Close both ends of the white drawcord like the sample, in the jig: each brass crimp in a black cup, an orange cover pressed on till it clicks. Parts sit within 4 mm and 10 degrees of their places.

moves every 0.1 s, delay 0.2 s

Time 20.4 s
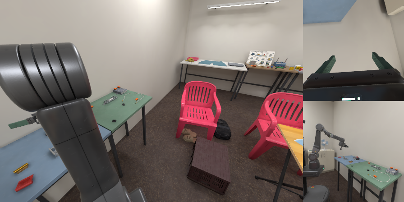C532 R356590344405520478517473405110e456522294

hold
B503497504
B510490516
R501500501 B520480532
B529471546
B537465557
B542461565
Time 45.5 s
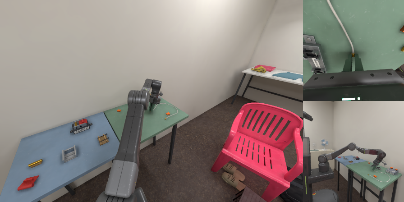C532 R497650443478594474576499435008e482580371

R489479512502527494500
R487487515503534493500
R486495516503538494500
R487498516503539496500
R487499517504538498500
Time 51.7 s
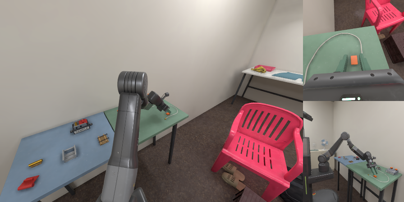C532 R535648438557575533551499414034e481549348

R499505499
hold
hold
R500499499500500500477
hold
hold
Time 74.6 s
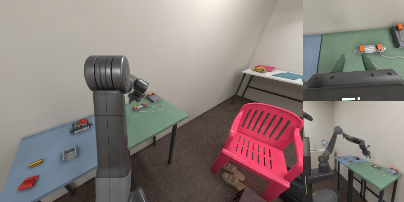C532 R462621436464577552582500557050e470531323

done
